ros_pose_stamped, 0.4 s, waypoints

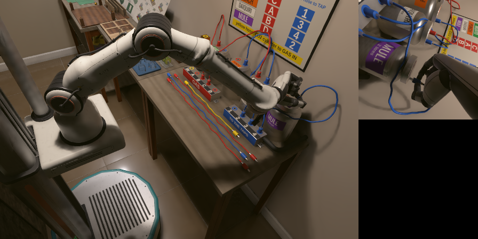R 887 -324 241, 83 -46 -32, 48 88 -2, 2, tips 25 49 154, 27 81 157, 9 64 89, -14 61 79, -31 60 72. Base. Camera 69 -696 866, 36 59 -72, 87 -50 2
pose: {position: {x: 0.8871, y: -0.3237, z: 0.2406}, orientation: {x: 0.193, y: 0.790, z: -0.152, w: 0.562}}
gripper: {position: 0.0020}
thumb: {thumb_x: 0.0251, thumb_y: 0.0492, thumb_z: 0.1539}
index: {index_x: 0.0269, index_y: 0.0807, index_z: 0.1566}
middle: {middle_x: 0.0091, middle_y: 0.0643, middle_z: 0.0889}
ring: {ring_x: -0.0140, ring_y: 0.0613, ring_z: 0.0789}
little: {little_x: -0.0313, little_y: 0.0597, little_z: 0.0720}
base: {forward: 0.0000, left: 0.0000, turn_left: 0.000}

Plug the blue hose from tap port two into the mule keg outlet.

pose: {position: {x: 0.8835, y: -0.3240, z: 0.2373}, orientation: {x: 0.193, y: 0.789, z: -0.152, w: 0.563}}
gripper: {position: 0.0000}
thumb: {thumb_x: 0.0261, thumb_y: 0.0542, thumb_z: 0.1519}
index: {index_x: 0.0269, index_y: 0.0747, index_z: 0.1536}
middle: {middle_x: 0.0091, middle_y: 0.0643, middle_z: 0.0882}
ring: {ring_x: -0.0143, ring_y: 0.0620, ring_z: 0.0783}
little: {little_x: -0.0307, little_y: 0.0597, little_z: 0.0724}
